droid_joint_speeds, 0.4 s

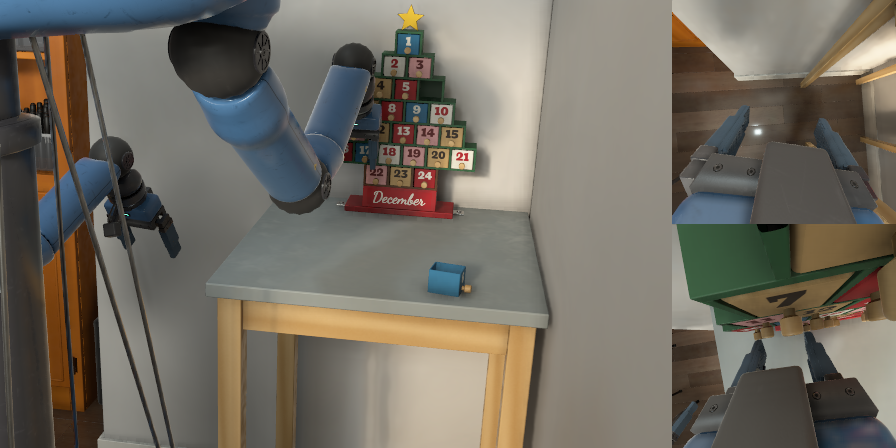R joints 0 45 80 4 -98 -7, 748 -197 876, 46 8 -89, 16 -99 0, 56. L joints -9 4 114 -2 -88 4, 549 149 713, 50 -5 -87, -9 -100 0, 94. Torso joints 486. Base. Camera -852 -651 1259, 91 28 -30, 30 -95 4

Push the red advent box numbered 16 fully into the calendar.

[-0.01, 0.02, -0.05, 0.00, 0.02, 0.00, 0.40, 0.00, 0.00, -0.01, 0.00, 0.00, 0.00, 0.00, 0.000, 0.000, 0.000, 0.000]
